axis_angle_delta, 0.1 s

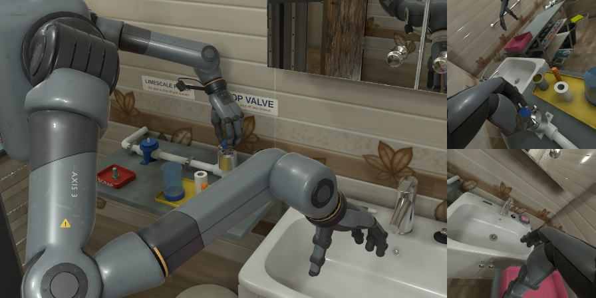R 390 -425 215, 0 1 -100, 100 0 0, 96, tips 17 -13 122, 29 106 123, 6 107 125, -18 107 121. L 568 184 129, 1 0 -100, -2 100 0, 21, tips 20 -27 124, 25 -66 125, 6 -63 124, -14 -43 56. Base. Camera -158 -917 819, 48 74 -48, 82 -57 -5

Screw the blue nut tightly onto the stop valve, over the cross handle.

right position: 0.0 0.0 0.0
left position: -0.2 0.3 1.9; rotation: 0.00 0.00 1.00 2.0; gripper: 3.3; thumb: -0.2 0.8 0.0; index: 0.1 -0.8 0.0; middle: 0.0 -1.0 0.0; ring: 0.0 0.1 0.4
base: 0.0 0.0 0.0
